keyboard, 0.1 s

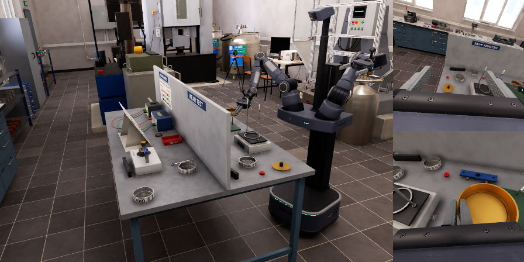R 280 667 2100, -63 56 -55, -66 0 75, 6. L 870 304 1673, -93 18 -30, -33 -12 94, 110. Base. Camera 848, -1 36 93, 100 4 0

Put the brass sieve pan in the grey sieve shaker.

R> a1 w1 x6 L> a1 w2 B 3 -19 1.4
